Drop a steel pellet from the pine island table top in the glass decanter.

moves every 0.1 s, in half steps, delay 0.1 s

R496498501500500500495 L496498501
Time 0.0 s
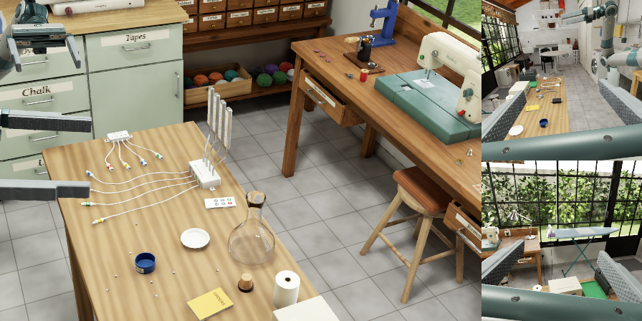C536 R449632428597513518517514402128e380701382 L391674577540509409409491460128e309730657

R498512510500500503500
R501532524498498507491
R506564544495498513500
R511592561492498518492
R514612574491496522500
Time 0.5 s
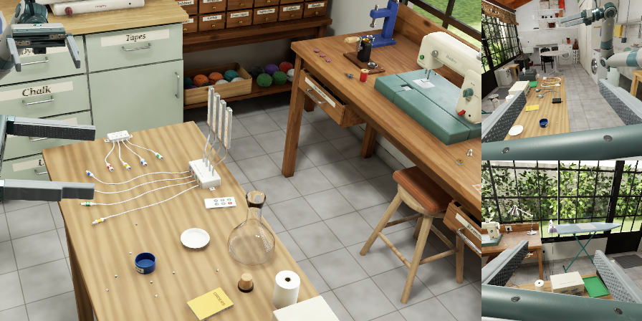C536 R449638432597517519517513402107e380702383 L391674577540509409409491460128e309730657

R514622580492496524491
R513624581491496525500
R513624581491496525492
R513624581491496525500
R513624581491494525492
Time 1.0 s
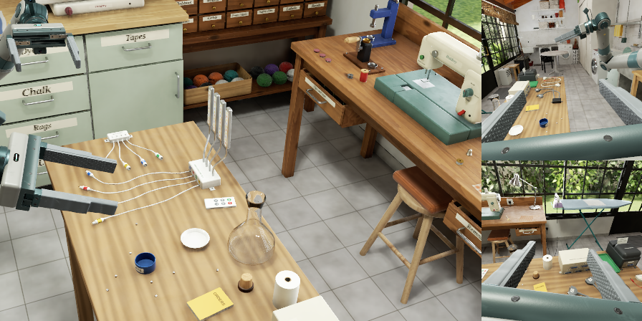C536 R453664449592534519517509402090e380707385 L391674577540509409409491460128e309730657

R513624581492494524500
R513624581491494525492
R511624580492496524500
R511622580491496525491
R511622580491496525500
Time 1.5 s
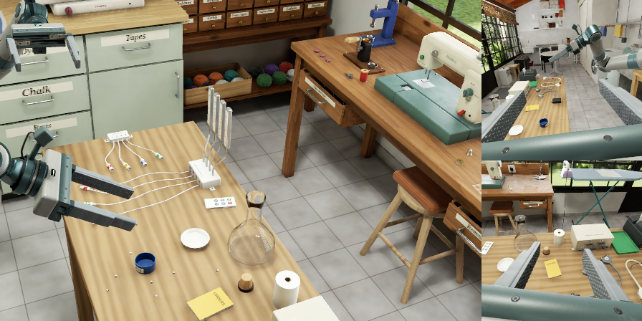C536 R457690465584551519518506402065e383709389 L391674577540509409409491460128e309730657

R513622581491496525492
R511622580492496524500
R511622580492494524492
R511622580492494524500e529550569 L497498500
R511622580492496524492e526548572
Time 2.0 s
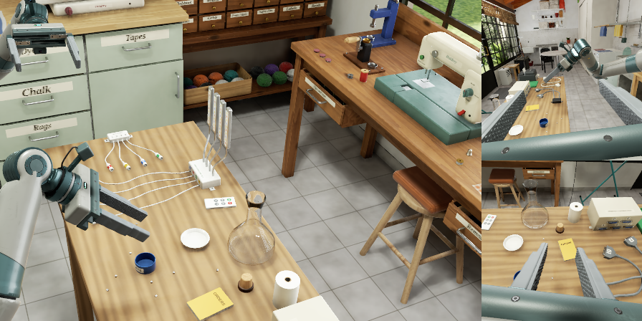C536 R460715481573566517520503402049e391719402 L391674577540509409409491460128e309730657

R514624577491496522500e523548574
R516624576491496522492
R520626569492496521500
R526624563495496518495
R532620552497498514500
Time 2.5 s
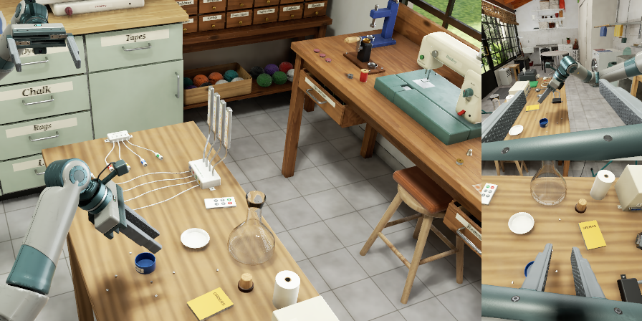C536 R464742497561578514523500403028e396729417 L391674577540509409409491460128e309730657

R538608535
R539590521
R535570511500500500500
R524546505
R513524502500500500497
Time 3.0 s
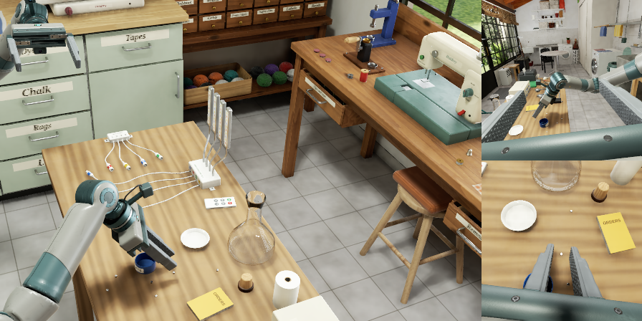C536 R471762503556581513523500403028e394737425 L391674577540509409409491460128e309730657

R503506500500500500497
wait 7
R497496500
hold
hold
hold
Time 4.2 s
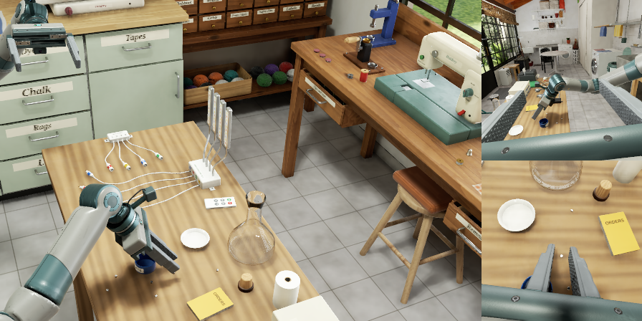C536 R472764504556582514523500403025e394738425 L391674577540509409409491460128e309730657

R499498499500500497497
R499502499
R500508497
R503510497500500500500
R504512499
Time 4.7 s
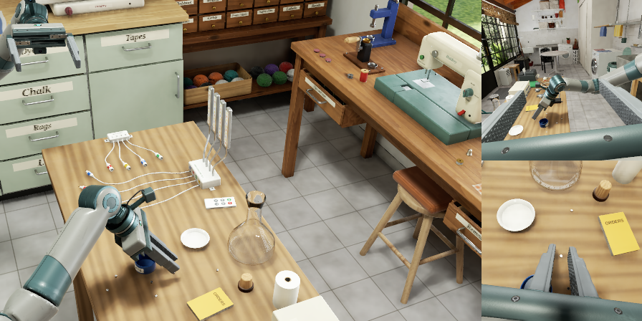C536 R473765503557581513523500403022e394738425 L391674577540509409409491460128e309730657

R504512499
R503512500
R501512499
R500512500
R500514500
